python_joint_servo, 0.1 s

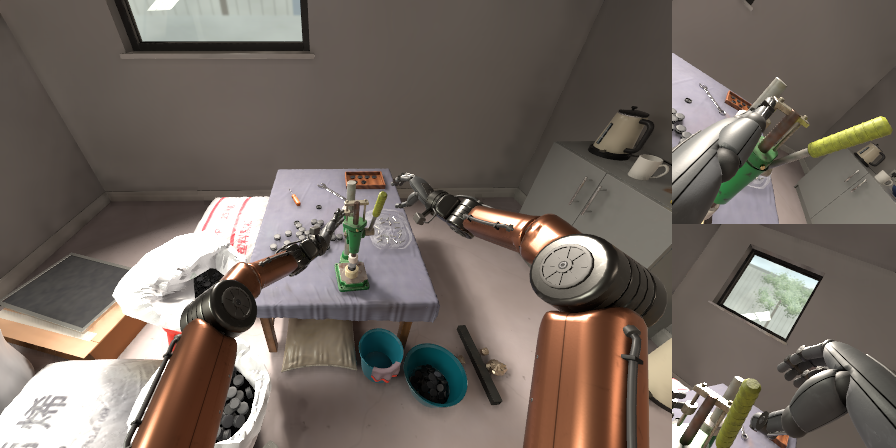R joints 19 48 13 71 -83 -31 62, 732 -186 465, 55 53 -64, 72 9 69, 50, tips 12 8 105, 18 71 105, 3 71 105, -10 72 102. L joints 5 84 19 46 -85 -35 126, 739 -69 345, 13 -99 2, -99 -13 6, 24, tips 46 -87 62, 22 -120 82, 4 -128 86, -14 -122 82. Torso joints 29. Camera 65 0 881, 79 -2 -61, -2 -100 0
right.servo_j([0.338, 0.837, 0.233, 1.237, -1.448, -0.539, 1.082])
right.gripper.move(0.050)
right.move_thumb(0.012, 0.008, 0.105)
right.move_index(0.018, 0.071, 0.105)
right.move_middle(0.003, 0.071, 0.105)
right.move_ring(-0.010, 0.072, 0.102)
left.servo_j([0.091, 1.460, 0.338, 0.799, -1.488, -0.611, 2.199])
left.gripper.move(0.024)
left.move_thumb(0.046, -0.087, 0.062)
left.move_index(0.022, -0.120, 0.082)
left.move_middle(0.004, -0.128, 0.086)
left.move_ring(-0.014, -0.122, 0.082)
torso.move(0.029)

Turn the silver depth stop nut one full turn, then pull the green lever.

right.servo_j([0.337, 0.844, 0.230, 1.225, -1.458, -0.541, 1.094])
right.gripper.move(0.051)
right.move_ring(-0.010, 0.071, 0.102)
left.servo_j([0.080, 1.471, 0.315, 0.772, -1.544, -0.650, 2.277])
left.gripper.move(0.023)
left.move_index(0.022, -0.120, 0.081)
left.move_middle(0.000, -0.126, 0.087)
left.move_ring(-0.015, -0.123, 0.081)
